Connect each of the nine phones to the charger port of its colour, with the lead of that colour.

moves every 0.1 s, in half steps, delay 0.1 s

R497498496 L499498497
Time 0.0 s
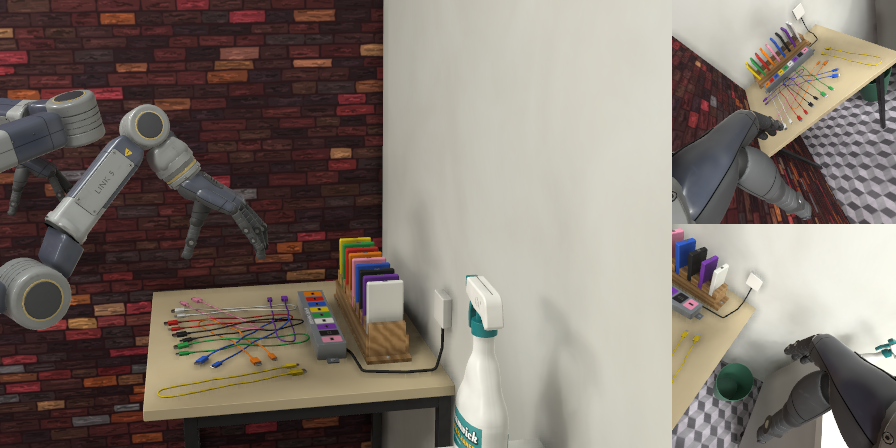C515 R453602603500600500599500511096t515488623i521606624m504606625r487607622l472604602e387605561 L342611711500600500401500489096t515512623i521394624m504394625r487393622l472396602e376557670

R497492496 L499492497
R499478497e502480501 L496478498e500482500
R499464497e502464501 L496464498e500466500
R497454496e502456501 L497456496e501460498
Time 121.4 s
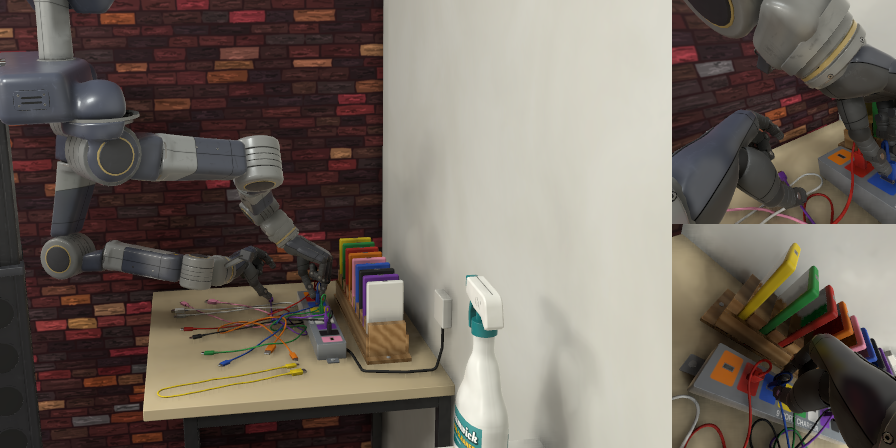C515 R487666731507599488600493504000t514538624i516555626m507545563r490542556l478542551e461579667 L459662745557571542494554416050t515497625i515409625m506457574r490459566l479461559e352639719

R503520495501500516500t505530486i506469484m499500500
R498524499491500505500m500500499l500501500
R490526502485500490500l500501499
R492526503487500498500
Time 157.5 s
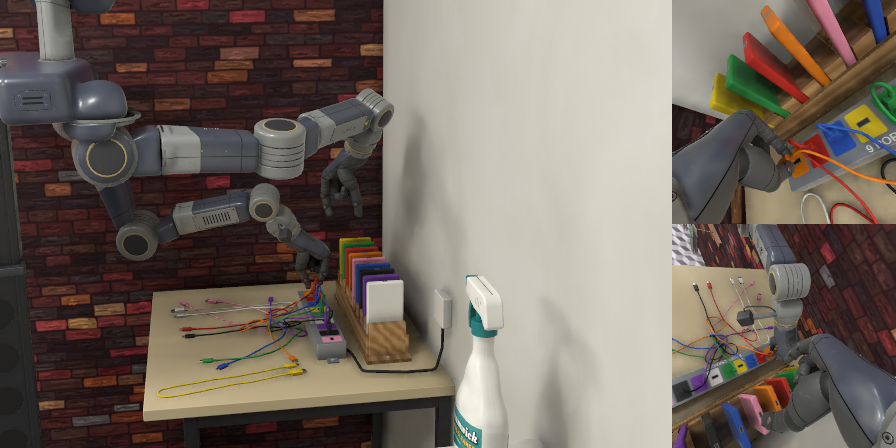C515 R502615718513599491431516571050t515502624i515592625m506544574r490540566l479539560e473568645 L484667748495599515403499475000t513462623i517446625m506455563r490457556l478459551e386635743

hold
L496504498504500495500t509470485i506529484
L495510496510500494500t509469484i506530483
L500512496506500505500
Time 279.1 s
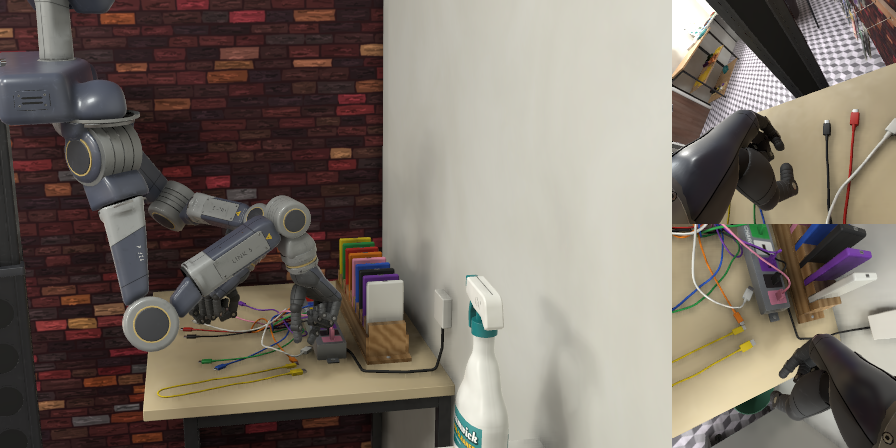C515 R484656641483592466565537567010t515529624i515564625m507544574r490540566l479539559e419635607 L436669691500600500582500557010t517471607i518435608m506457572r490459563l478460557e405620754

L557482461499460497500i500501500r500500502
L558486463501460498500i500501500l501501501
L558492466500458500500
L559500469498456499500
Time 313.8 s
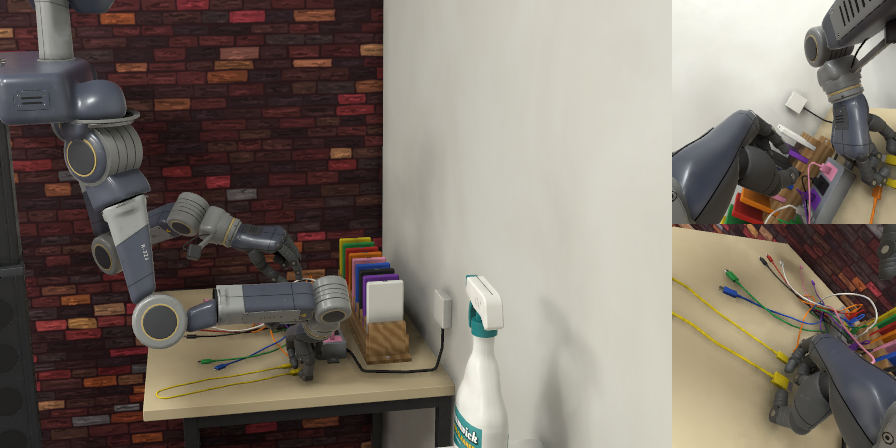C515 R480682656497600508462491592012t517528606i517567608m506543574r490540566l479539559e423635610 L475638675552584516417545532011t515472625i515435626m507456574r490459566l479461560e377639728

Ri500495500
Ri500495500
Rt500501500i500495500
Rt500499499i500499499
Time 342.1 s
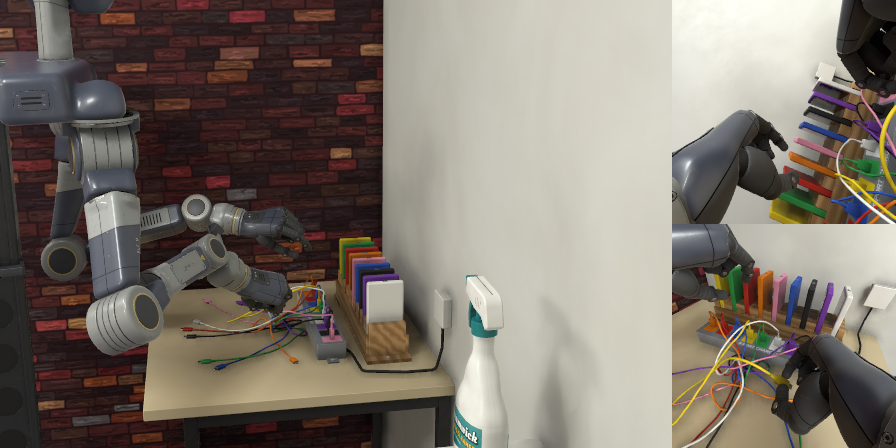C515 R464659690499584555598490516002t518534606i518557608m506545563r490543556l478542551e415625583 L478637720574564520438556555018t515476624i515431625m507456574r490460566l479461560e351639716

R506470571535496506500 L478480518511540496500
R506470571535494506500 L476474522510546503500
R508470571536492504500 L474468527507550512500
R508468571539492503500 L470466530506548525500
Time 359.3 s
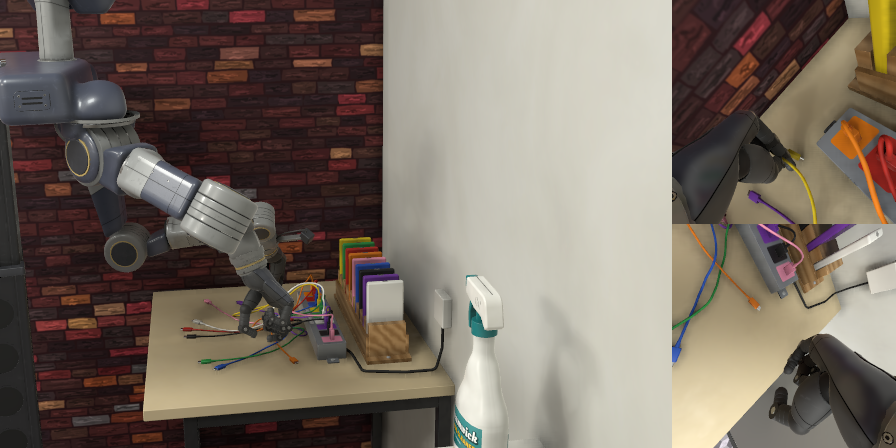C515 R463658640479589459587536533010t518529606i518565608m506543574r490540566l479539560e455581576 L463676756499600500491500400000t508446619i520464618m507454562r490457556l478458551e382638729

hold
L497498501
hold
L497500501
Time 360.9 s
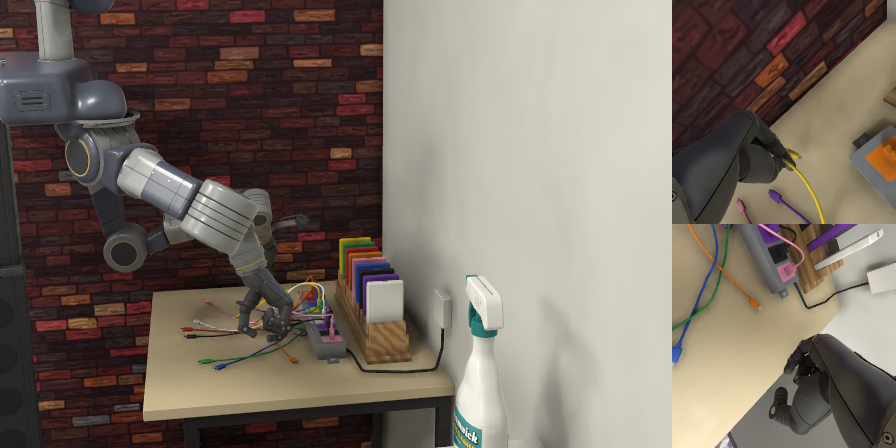C515 R463658641479589459587536533010t518529606i518565608m506543574r490540566l479539560e455581577 L456668761500600500506500400000t508446619i520464618m507454562r490457556l478458551e381638729

L455498516500472500500
L478512509500482500500
L501528503
L518532495
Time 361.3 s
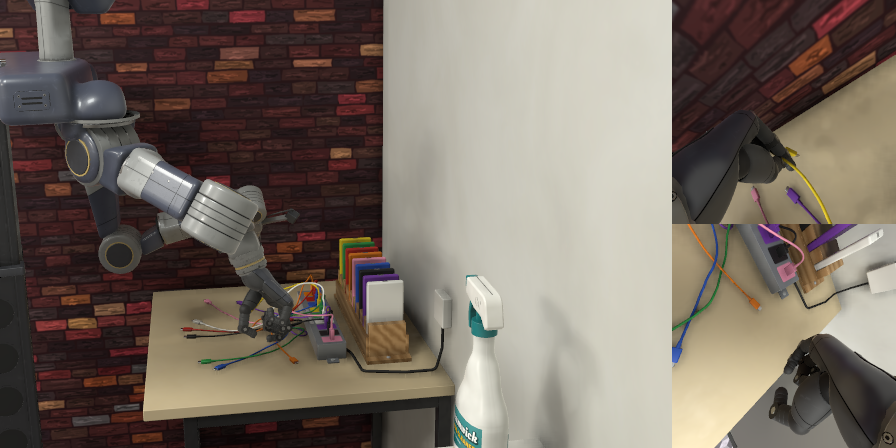C515 R463658641479589459587536533010t518529606i518565608m506543574r490540566l479539560e455581577 L447669764500600500525500403000t508446619i520464618m507454562r490457556l478458551e379639729

L528526489500504500500
L535518479500508500500
L540512472500508500500
L542510473500508500500
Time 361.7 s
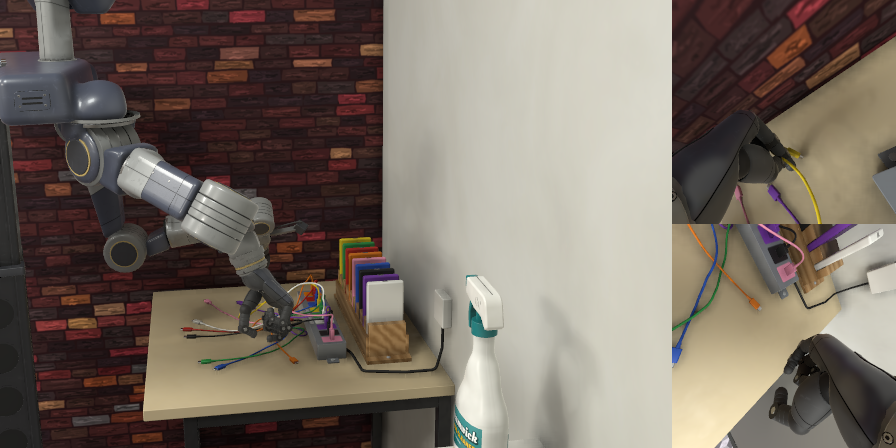C515 R463658641479589459587536533010t518529606i518565608m506543574r490540566l479539560e455581577 L453675762500600500523500403000t508446619i520464618m507454562r490457556l478458551e382638729

L541508475500510500500e530488508
L540504477501510498500
L536502480499510497500
L522500486
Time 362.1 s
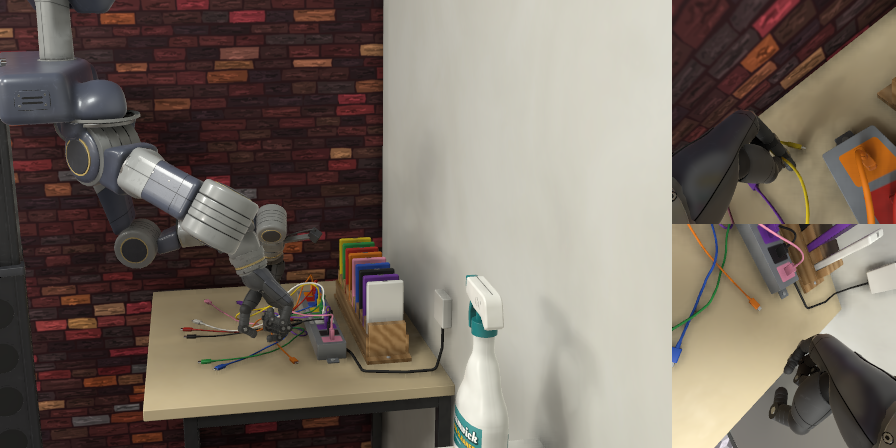C515 R463658641479589459587536533010t518529606i518565608m506543574r490540566l479539560e455581577 L462676756500600500516500401000t508446619i520464618m507454562r490457556l478458551e389636730

L507498495500502500500
hold
hold
L483500494500496500500
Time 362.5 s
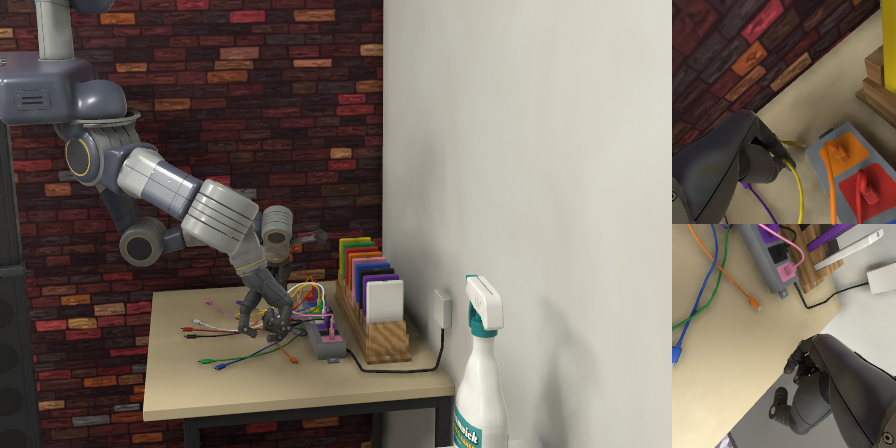C515 R463658641479589459587536533010t518529606i518565608m506543574r490540566l479539560e455581577 L466677754500600500513500401000t508446619i520464618m507454562r490457556l478458551e391635730

L469502485500492500500
L466502479500492500500
L469502481500492500500
L481500489
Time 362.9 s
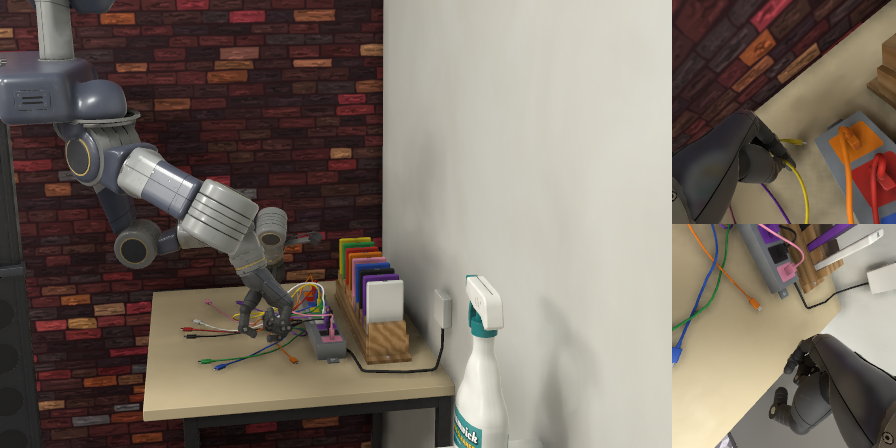C515 R463658641479589459587536533010t518529606i518565608m506543574r490540566l479539560e455581577 L461677751500600500518500402000t508446619i520464618m507454562r490457556l478458551e388636729

L492498498
L497500501
hold
hold
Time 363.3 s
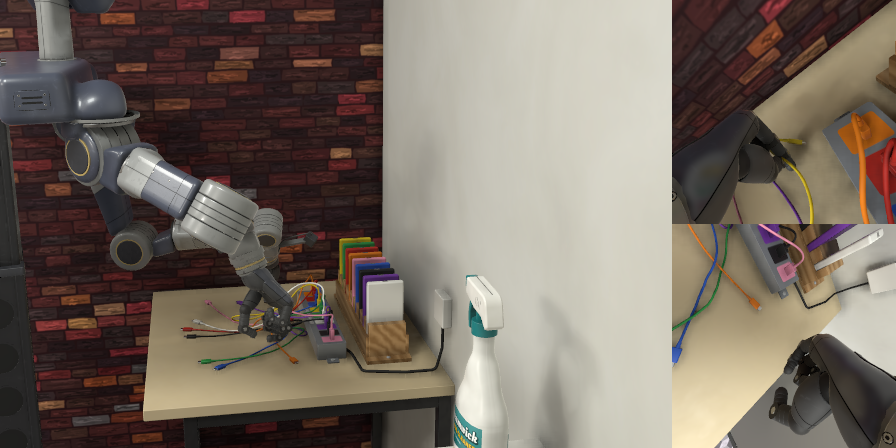C515 R463658641479589459587536533010t518529606i518565608m506543574r490540566l479539560e455581577 L459677750500600500520500402000t508446619i520464618m507454562r490457556l478458551e386636728

Lt508495498i500498500m500500502r500501501l500500501
Lt507513504i497481506m500501504r500502503l501503503
Lt507529506i496466508m500504508r500502508l501502505
Lt506533506i496464508m500502507r500501505l501502507
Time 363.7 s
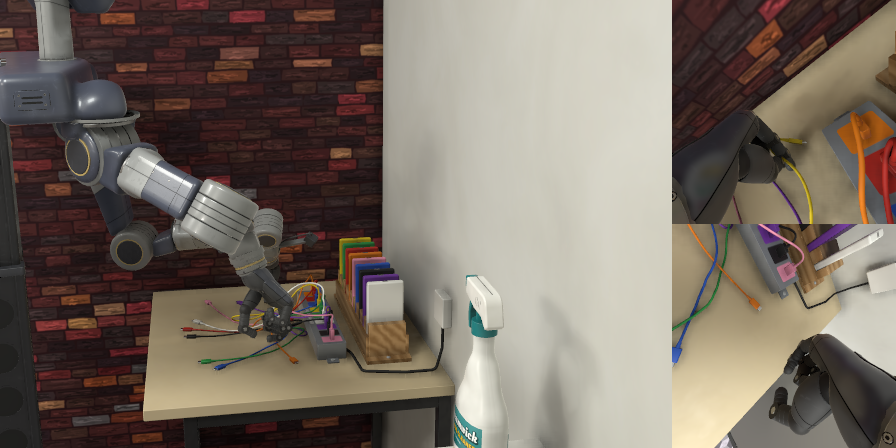C515 R463658641479589459587536533010t518529606i518565608m506543574r490540566l479539560e455581577 L459677750499600500520500402000t509447619i520462618m507454563r490458557l478459552e386636728

Lt507530505i496469506m500500506
Lt502513501i498489501m500500502r500500502
Lt500503500m499500504l500500502
Lr500500502
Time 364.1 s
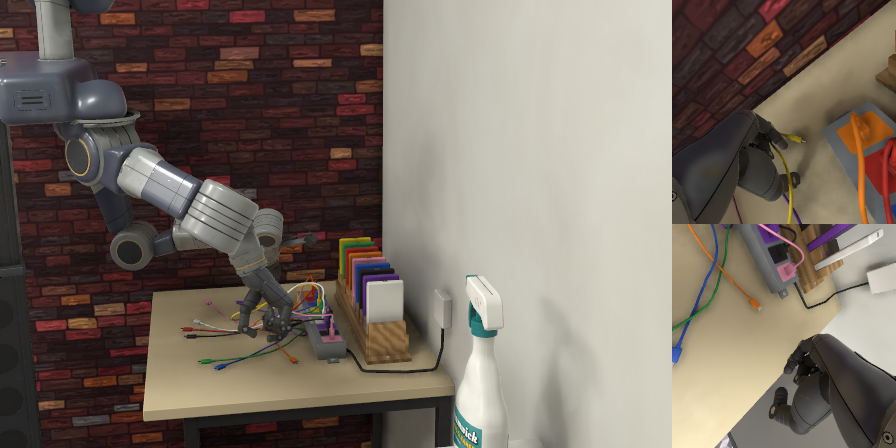C515 R463658641479589459587536533010t518529606i518565608m506543574r490540566l479539560e455581577 L459677750499600500520500402022t515479625i515427626m507456571r490459563l479461558e386636728

Lr500500502
hold
hold
Lr500501501
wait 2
L497498501
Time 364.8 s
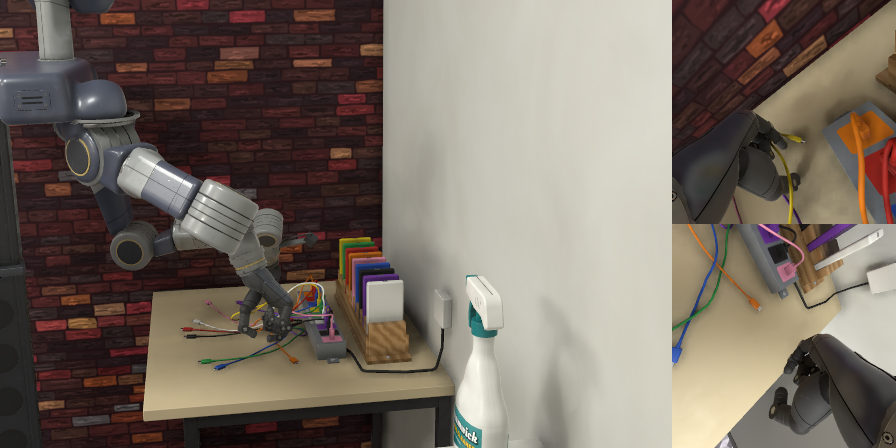C515 R463658641479589459587536533010t518529606i518565608m506543574r490540566l479539560e455581577 L459677750499600500520500402022t515479625i515427626m506457574r490460566l478461560e386636728

L497494501
L497488501
L497482501
L497470501
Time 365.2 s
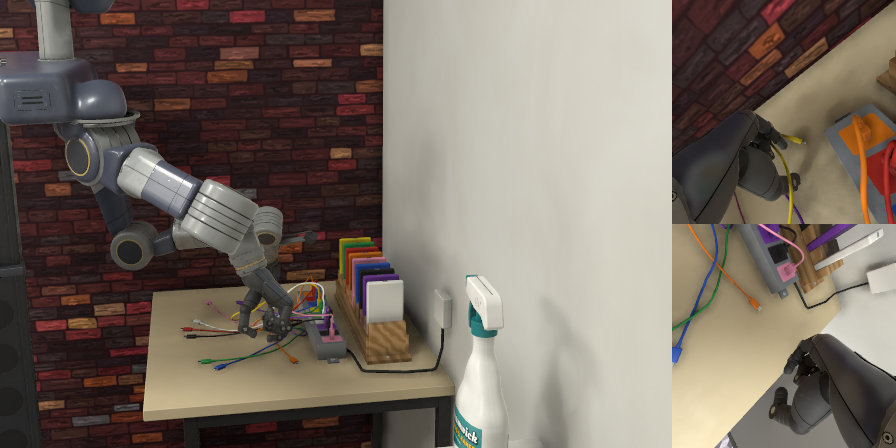C515 R463658641479589459587536533010t518529606i518565608m506543574r490540566l479539560e455581577 L459676750499600500520500402022t515479625i515427626m506457574r490460566l478461560e386636728

L498458499
L500444500
L499436502
L497456501
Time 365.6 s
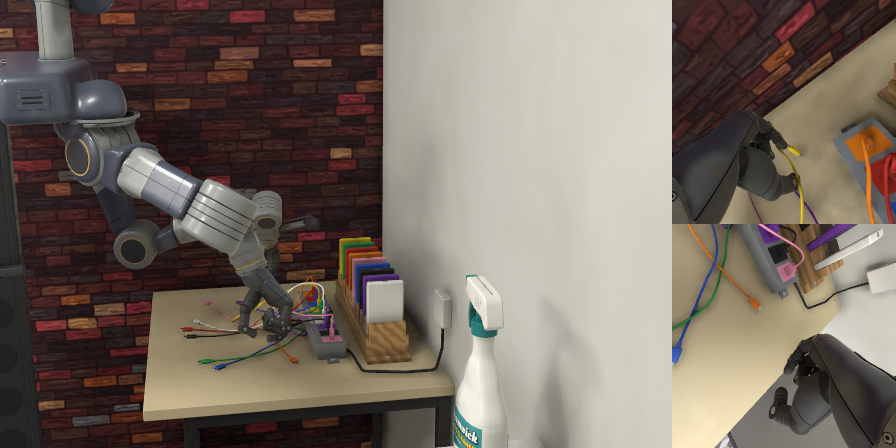C515 R463658641479589459587536533010t518529606i518565608m506543574r490540566l479539560e455581577 L459665750500600500520500402022t515479625i515427626m506457574r490460566l478461560e388636729

L497482501
hold
hold
hold
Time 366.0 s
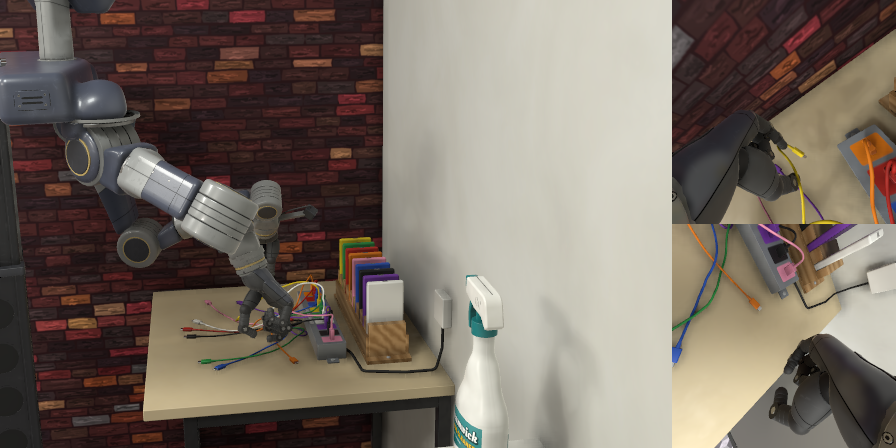C515 R463658641479589459587536533010t518529606i518565608m506543574r490540566l479539560e455581577 L459662750499600500520500402022t515479625i515427626m506457574r490460566l478461560e390635729

Lt500494500i500506500
hold
Lt500494500i500507500
Lt500495500i500507500
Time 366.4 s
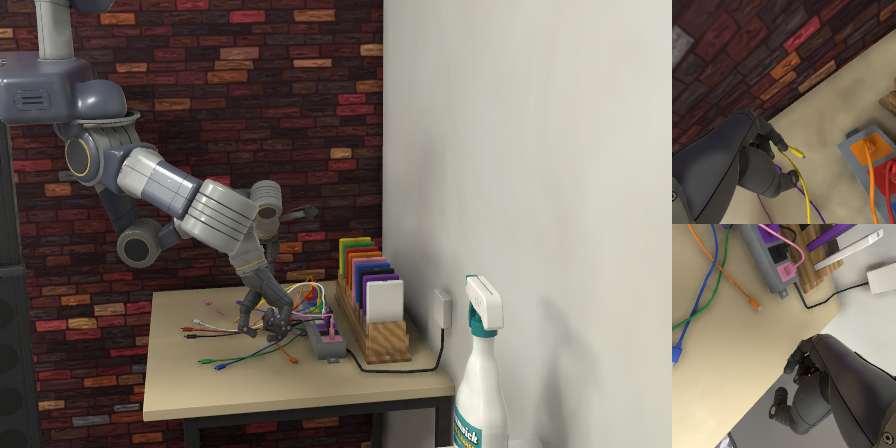C515 R463658641479589459587536533010t518529606i518565608m506543574r490540566l479539560e455581577 L459662750499600500520500402015t515474625i515432626m506457574r490460566l478461560e390635729

Lt500495500i500507500
Lt500495500i500507500
Lt500495500i501507500
Lt500495500i501507500
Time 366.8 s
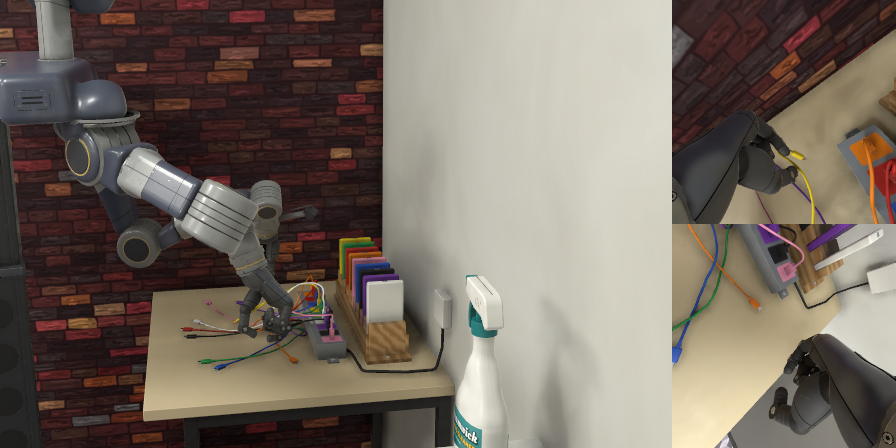C515 R463658641479589459587536533010t518529606i518565608m506543574r490540566l479539560e455581577 L459662750499600500520500402006t515469625i515439626m506457574r490460566l478461560e390635729

Lt500494500i501508500
Lt500494500i501508499
Lt500494499i501507498
Lt500493499i501507498
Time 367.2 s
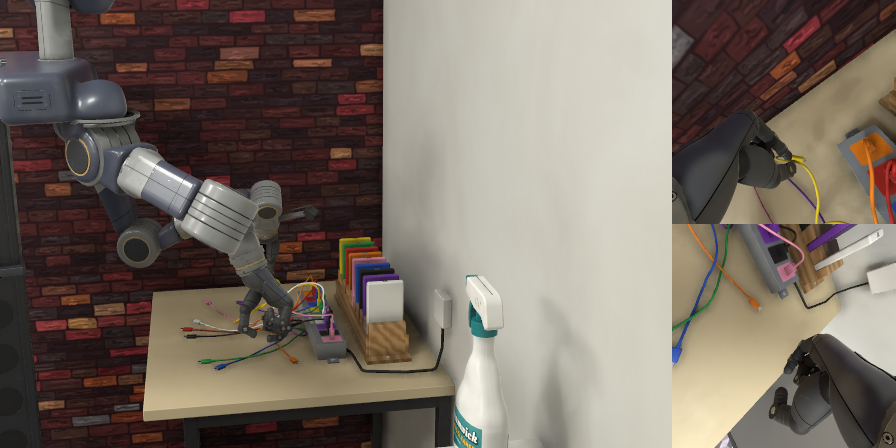C515 R463658641479589459587536533010t518529606i518565608m506543574r490540566l479539560e455581577 L459662750499600500520500402000t515463625i516447626m506457574r490460566l478461560e390635729

Lt500492499
hold
Lt500496499i500504499
Lt501492497i502509497m501500499r500499498l501500499
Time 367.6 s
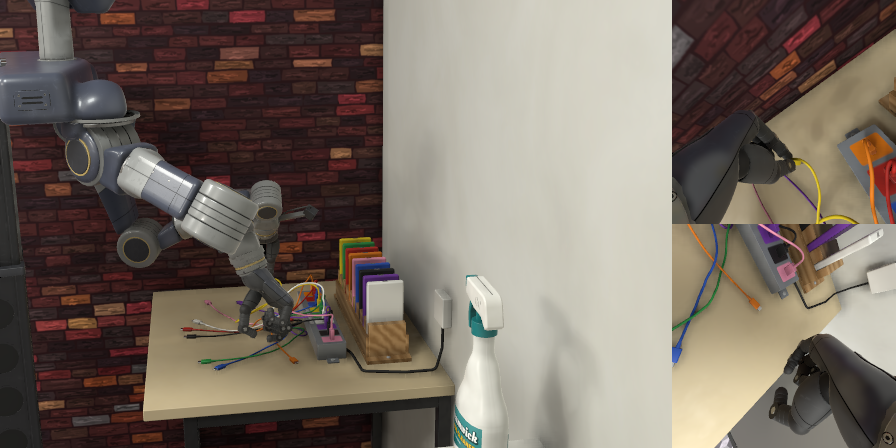C515 R463658641479589459587536533010t518529606i518565608m506543574r490540566l479539560e455581577 L459662750499600500520500402000t515460625i516447626m506457574r490460566l478461560e390635729

Lt501487495i502514495m501500497r500500497l501500497
Lt501486495i502514495
Li502513495m500500497r500500497l501500497
Lm500500497r500500497l501499497
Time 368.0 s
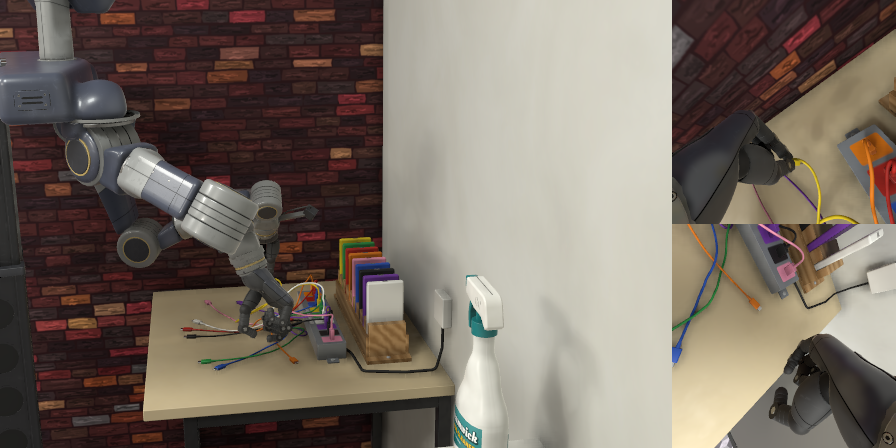C515 R463658641479589459587536533010t518529606i518565608m506543574r490540566l479539560e455581577 L459662750499600500520500402000t515459625i517450625m507457572r490460564l479461557e390635729

L497484496503512499500m500500497
L494450490507538499500m500500497r500500497l500500498
L489432486509558500500m500500497l500500498
L484446481509564500500m500500497r500499497l500500498
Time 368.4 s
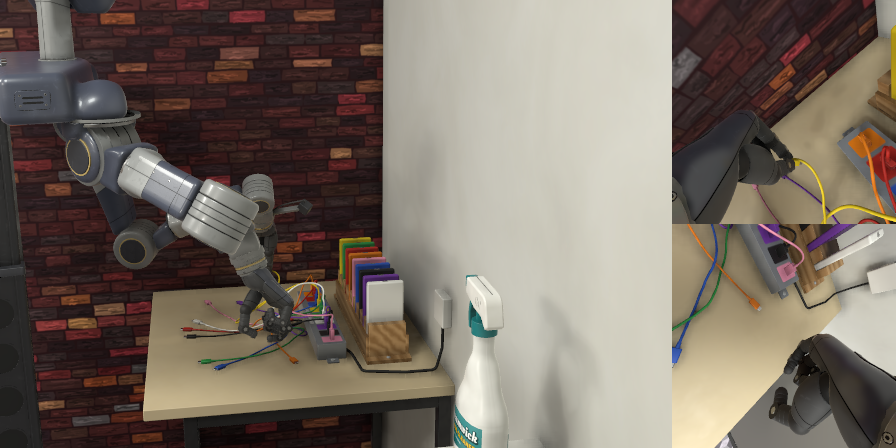C515 R463658641479589459587536533010t518529606i518565608m506543574r490540566l479539560e455581577 L458655749500600503501503400000t515459625i517449625m507457568r490460560l479461554e388636729

L485466480507566499500m500500497l500499498
L484476477503566499500m500500497r500499498
L484480473503566499500m500499498r500499498l500499499
L483484470503566499500m500499498l500499499
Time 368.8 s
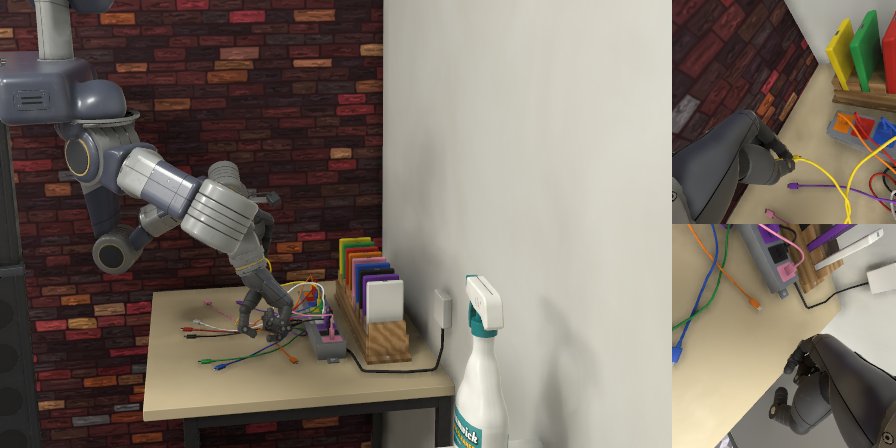C515 R463658641479589459587536533010t518529606i518565608m506543574r490540566l479539560e455581577 L456647744503600507454507412000t515459625i517449625m507456564r490459558l479460552e377639729

L482488469501566498500m500499499r500499499
L482490467501566498500r499499499l500499499
L482492467501566498500r499498499
L482494467501564498500
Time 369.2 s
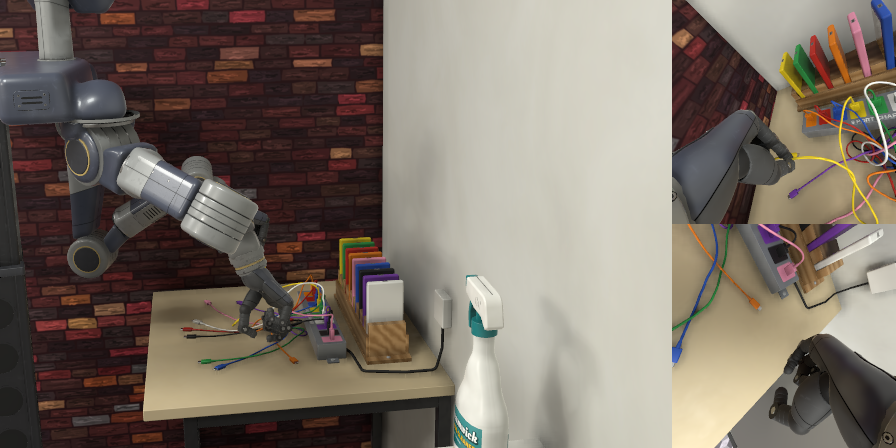C515 R463658641479589459587536533010t518529606i518565608m506543574r490540566l479539560e455581577 L452645737507600505417509445000t515459625i517449625m507455563r490458556l478458551e363640726

L483496470499564497500
L485498471500566500500
L487500472500566500500
L486504469499566502500
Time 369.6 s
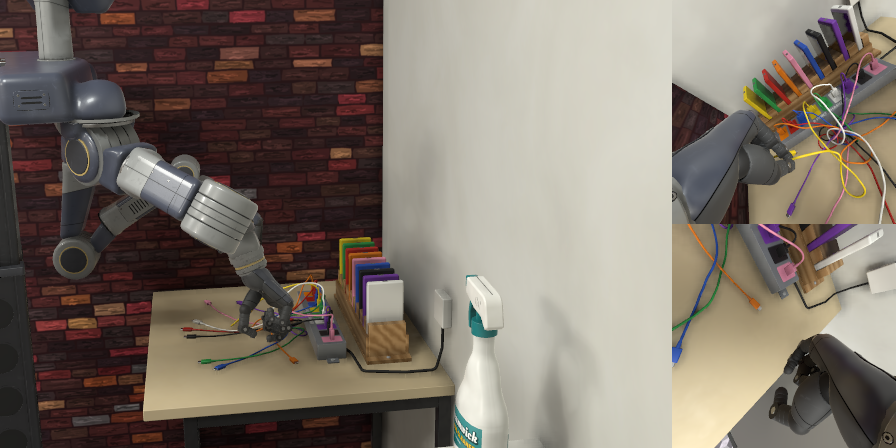C515 R463658641479589459587536533010t518529606i518565608m506543574r490540566l479539560e455581577 L450644730510600501401510490000t515459625i517449625m507455563r490457556l478458551e356640723

L486506469499566502500
L488506470500568500500
L490508471499568502500
L490510471499566502500
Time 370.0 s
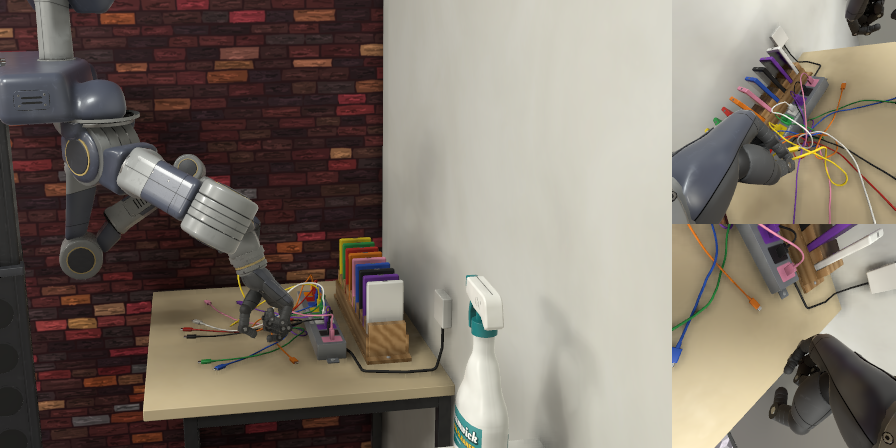C515 R463658641479589459587536533010t518529606i518565608m506543574r490540566l479539560e455581577 L447645723508600497408509539000t515459625i517449625m507455563r490457556l478458551e358640723

L488512470501566503500
L488514470502566501500
L490516471502566501500
L490518471503566504500
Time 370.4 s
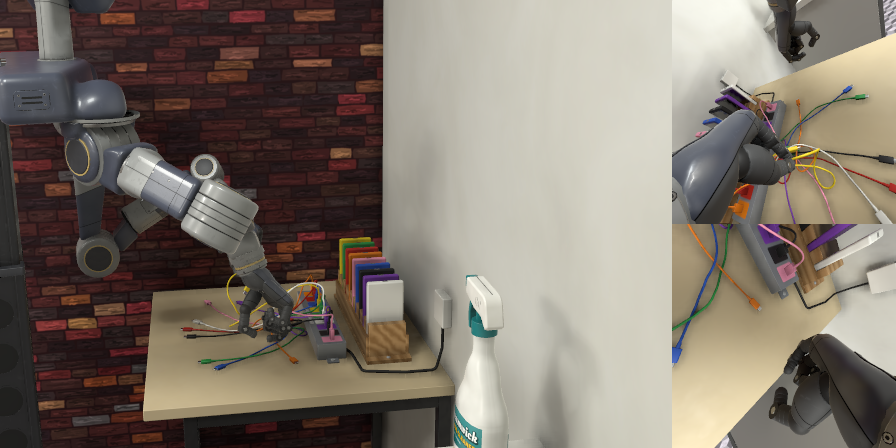C515 R463658641479589459587536533010t518529606i518565608m506543574r490540566l479539560e455581577 L445649716505600495438507578000t515459625i517449625m507455563r490457556l478458551e366640726

L491520469505568503500
L489528468510570503500
L487538467514570502500
L486550469519568502500
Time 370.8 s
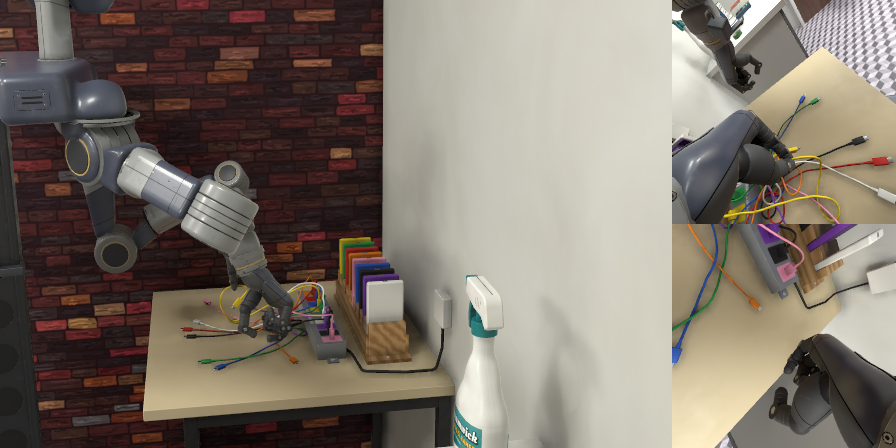C515 R463658641479589459587536533010t518529606i518565608m506543574r490540566l479539560e455581577 L443654709500600499485501599000t515459625i517449625m507455563r490457556l478458551e375639731

L488560474525558499500
L492568480534542494500
L494558488532526493500
L495530496515512496500
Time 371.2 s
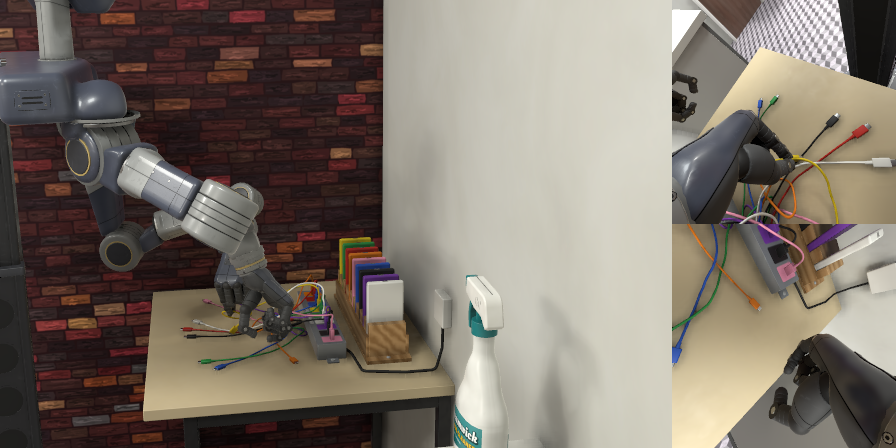C515 R463658641479589459587536533010t518529606i518565608m506543574r490540566l479539560e455581577 L441668705505598520523479595000t515459625i517449625m507455563r490457556l478458551e379638732

L497506501504504497500
hold
L497498501
hold
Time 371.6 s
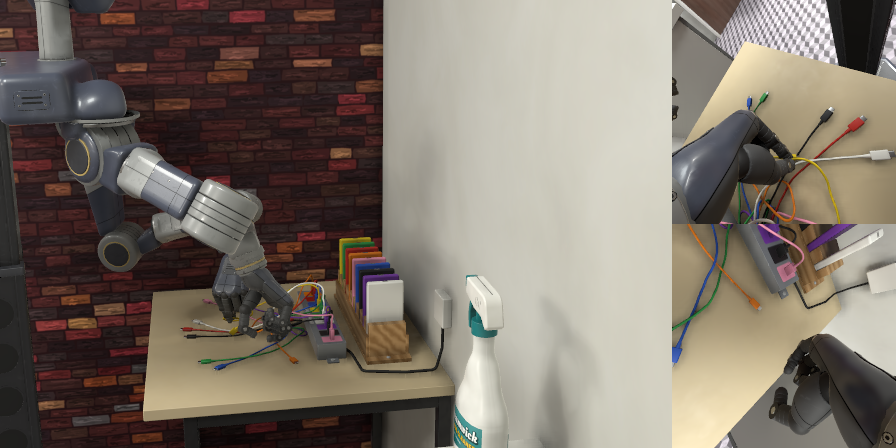C515 R463658641479589459587536533010t518529606i518565608m506543574r490540566l479539560e455581577 L441670705507597524526475593000t515459625i517449625m507455563r490457556l478458551e379638732

hold
hold
L494506488
L491510478
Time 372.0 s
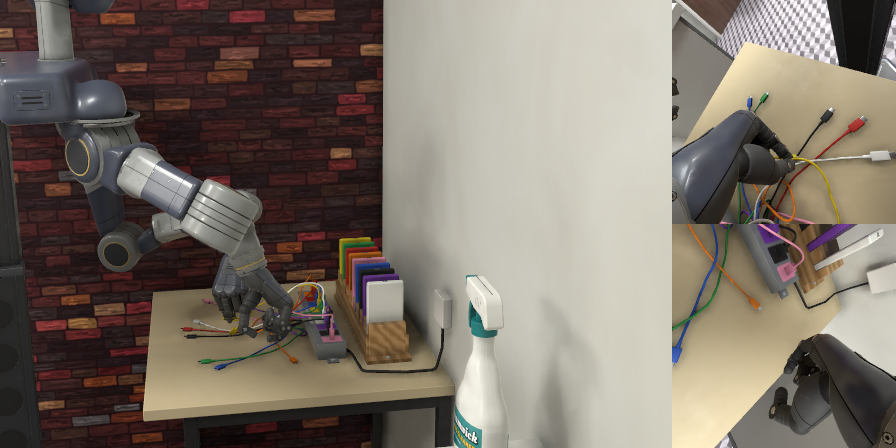C515 R463658641479589459587536533010t518529606i518565608m506543574r490540566l479539560e455581577 L441670705507597524526475593000t515459625i517449625m507455563r490457556l478458551e379638732

L493508483
hold
L497500501
hold
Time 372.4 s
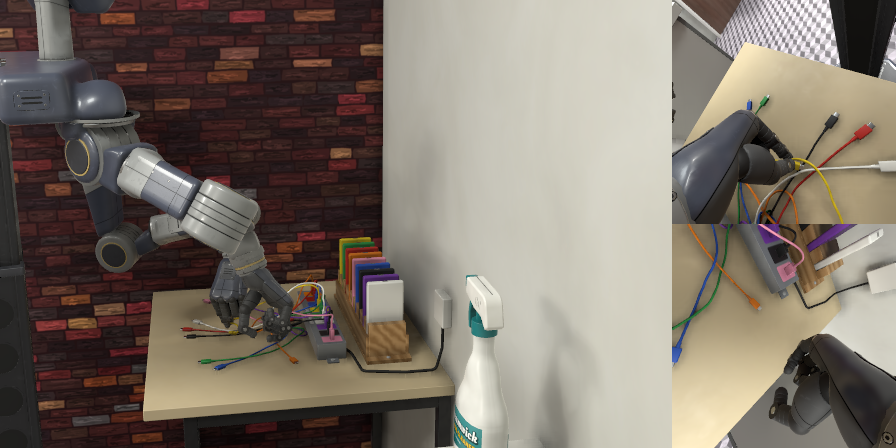C515 R463658641479589459587536533010t518529606i518565608m506543574r490540566l479539560e455581577 L440671702507597524526475593000t515459625i517449625m507455563r490457556l478458551e378638731

hold
Lt501492498i501504499
Lt500511502i499483503m500500503r500501501l500500501
Lt500526503i497461502m500500506r500500503l501501502
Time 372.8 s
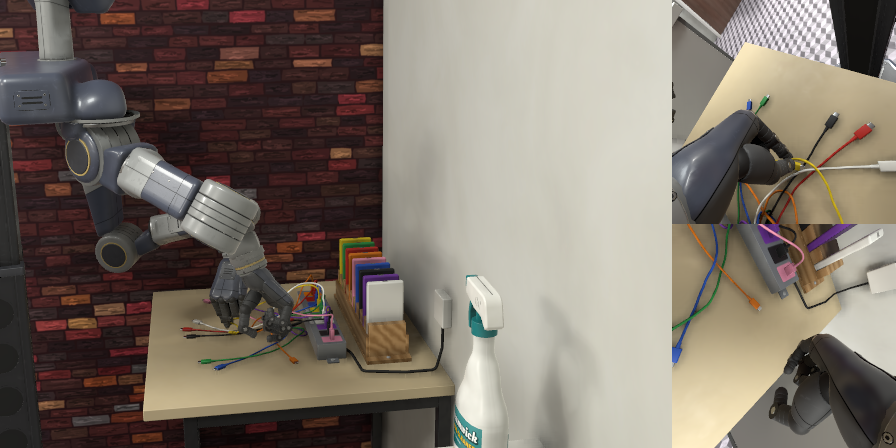C515 R463658641479589459587536533010t518529606i518565608m506543574r490540566l479539560e455581577 L440671702507597524526475593000t515459625i517449626m507455563r490457556l478458551e378638731

Lt500547499i498449498r500502507l501501503
Lt501536499m500500506r500501505l501502507
Lt500528496m500499504r500501504l500501504
Lt500514497i501489497m500501505r500500502
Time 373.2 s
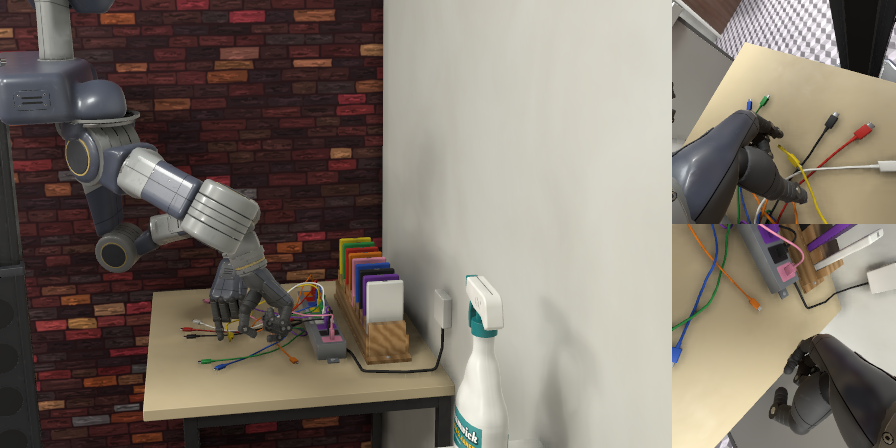C515 R463658641479589459587536533010t518529606i518565608m506543574r490540566l479539560e455581577 L440671702507597524526475593058t515502626i515402626m507456570r490459562l479460556e378638731

Lr500500502l500500502
Lr500500502
Lt500498501i500502501r500501503l501501503
L497484501t500489501i500511501
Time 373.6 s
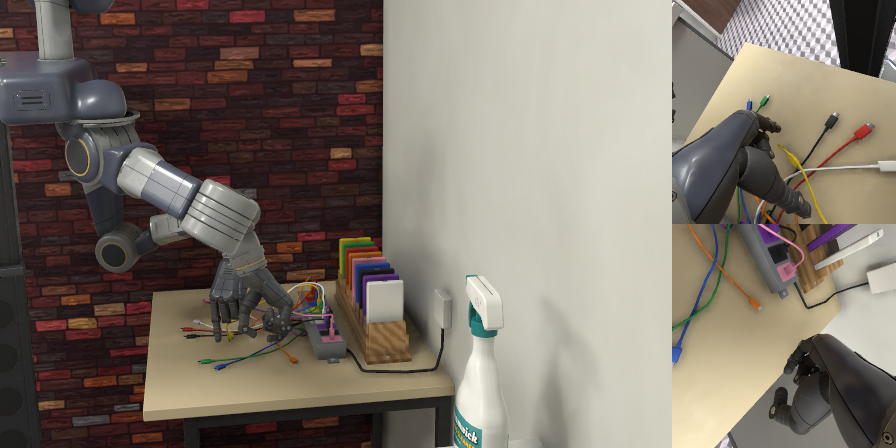C515 R463658641479589459587536533010t518529606i518565608m506543574r490540566l479539560e455581577 L440671702507597524526475593071t515512623i515394624m507456574r490459564l478460558e378638731

L498464499i500511501
L496466494496514503500t500488500i500512498
L494484488492534507500i500513489
L494496484491546509500t500496499i501515483e540488515
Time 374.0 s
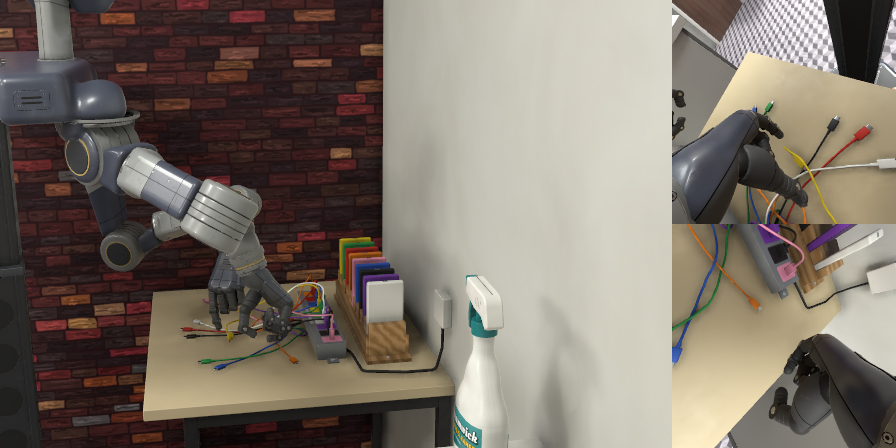C515 R463658641479589459587536533010t518529606i518565608m506543574r490540566l479539560e455581577 L440666701507597522533477591050t515498627i515410624m507456574r490460566l479461560e381638732

L493500483491548509500t500499497i501511485
L493500483489548510500t500494493i501509492
L493500481489548510500t501489485i501510498e542482514
L493500481489548508500t500489484i500505500e548476525
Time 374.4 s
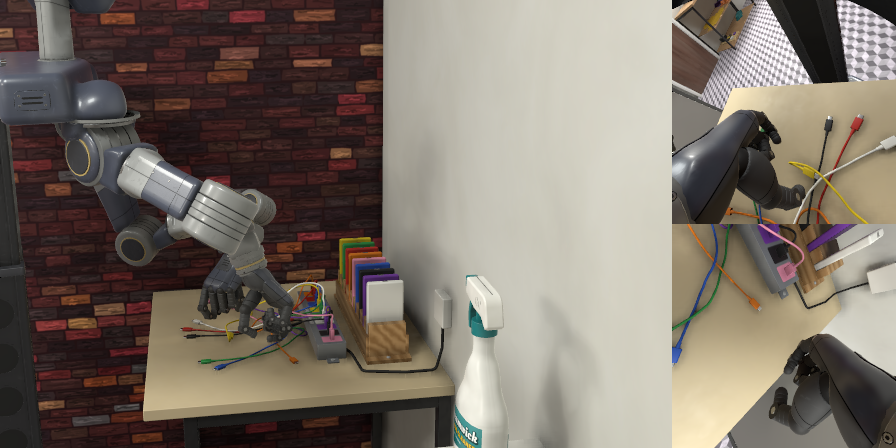C515 R463658641479589459587536533010t518529606i518565608m506543574r490540566l479539560e455581577 L439666696506599512565487575036t516492621i517426608m507456574r490460566l479461560e389635734

L494500484489548508500t500491488i500505500e551470529
L494500484489548510500t500491494e552468525
L494500484489546510500t501490498e553466519
L494498488492532507500t500500499i500503499r500500499l500500499e538474509
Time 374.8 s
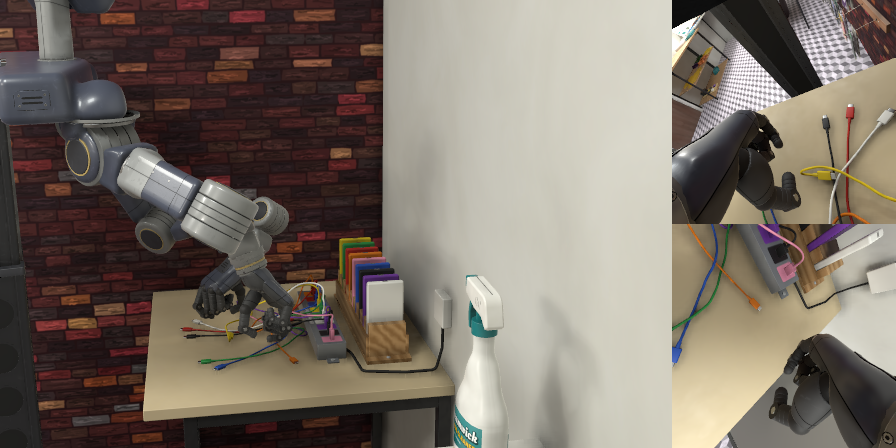C515 R463658641479589459587536533010t518529606i518565608m506543574r490540566l479539560e455581577 L438666692502600503586496550022t516481607i517432608m507456574r490460566l479461560e399629739

Lt500505500i500501500r501500500
L497500501500502500500t501498500r501500500
Lt501498500r500500501
Li500499500
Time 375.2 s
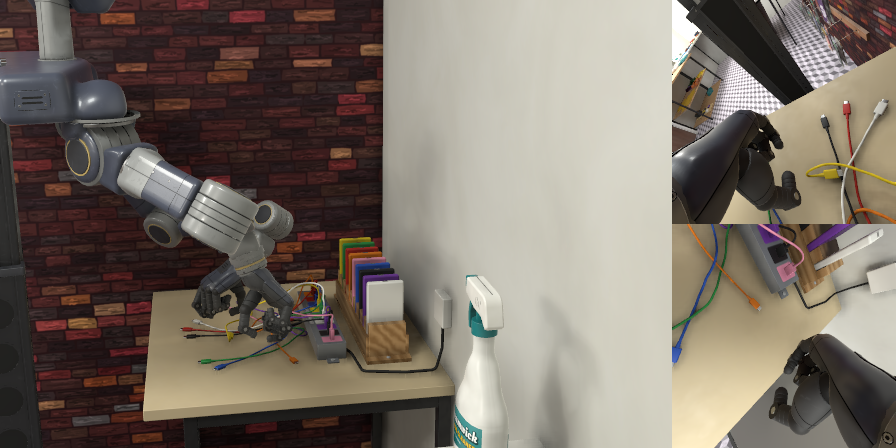C515 R463658641479589459587536533010t518529606i518565608m506543574r490540566l479539560e455581577 L438666691499600500593500537018t517478606i517433607m507456574r491460566l479461559e404626740

Lt500499500r499500500
Lt500497499i501503499m500500499r500500499
Lt500497500i500500501m499500500r500500499
Li500502499
Li499498501m500500501r500500501
